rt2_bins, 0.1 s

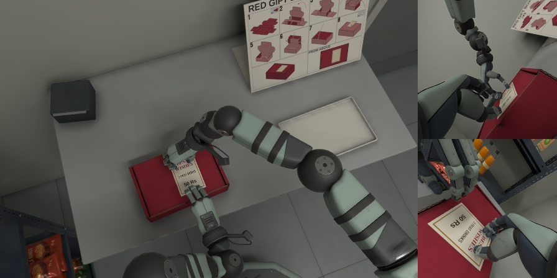R 609 13 93, 0 0 -100, 20 98 1, 30, tips 12 18 104, 17 61 105, 4 61 105, -11 62 102. L 501 25 117, 72 0 -69, -69 13 -71, 28, tips 13 -19 104, 18 -59 105, 3 -60 105, -11 -60 102. Base. Camera 334 108 1038, 29 -20 -93, -52 -85 2

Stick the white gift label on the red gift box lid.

0 128 128 128 128 128 128 146 128 126 128 128 130 128 127 130 128 128 129 128 127 130 129 128 128 128 156 128 129 128 128 126 128 128 126 128 128 126 128 128 128 128
